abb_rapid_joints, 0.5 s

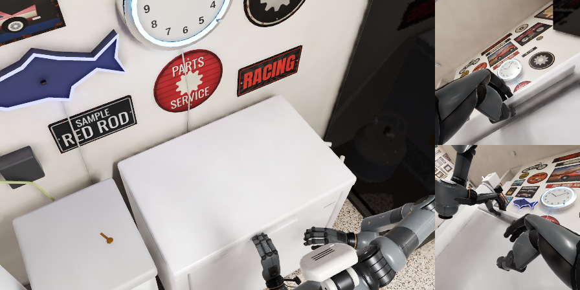R joints 26 91 -92 97 -138 -72 -166, 320 -271 69, 46 66 -59, 34 48 81, 46, tips 16 15 124, 26 78 124, 6 78 124, -15 78 121. L joints 30 21 -94 90 -92 -99 112, 391 -77 181, 99 -11 -9, -9 -1 -100, 18, tips 16 -27 123, 25 -62 125, 6 -62 127, -14 -62 123. Torso joints 539. Camera -89 385 1599, 53 -30 -80, -49 -87 0
T_ROB_R: MoveAbsJ [26.1,91.0,-92.2,97.3,-138.0,-71.9,-166.0], vmax, fine, tool0;
T_ROB_R: g_MoveTo 46.4;
T_ROB_R: Set_thumb [16.3,15.1,123.6];
T_ROB_R: Set_index [26.4,77.8,124.4];
T_ROB_R: Set_middle [5.6,78.1,124.5];
T_ROB_R: Set_ring [-15.4,78.1,121.0];
T_ROB_L: MoveAbsJ [29.6,20.6,-94.2,90.0,-92.2,-98.6,112.0], vmax, fine, tool0;
T_ROB_L: g_MoveTo 18.1;
T_ROB_L: Set_thumb [16.3,-27.4,123.4];
T_ROB_L: Set_index [24.8,-61.7,125.4];
T_ROB_L: Set_middle [5.6,-62.2,126.7];
T_ROB_L: Set_ring [-13.9,-62.0,122.8];
Set_torso [538.8];

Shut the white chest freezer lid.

T_ROB_R: g_MoveTo 46.8;
T_ROB_R: Set_thumb [16.4,14.8,123.6];
T_ROB_R: Set_index [26.2,77.4,124.4];
T_ROB_R: Set_middle [5.6,78.2,124.4];
T_ROB_R: Set_ring [-15.3,77.8,121.0];
T_ROB_L: MoveAbsJ [19.3,26.4,-95.1,99.0,-103.4,-99.1,107.9], vmax, fine, tool0;
T_ROB_L: g_MoveTo 36.8;
T_ROB_L: Set_thumb [16.3,-18.0,123.4];
T_ROB_L: Set_index [25.8,-71.7,124.5];
T_ROB_L: Set_middle [5.6,-72.8,124.2];
T_ROB_L: Set_ring [-15.2,-73.1,120.7];
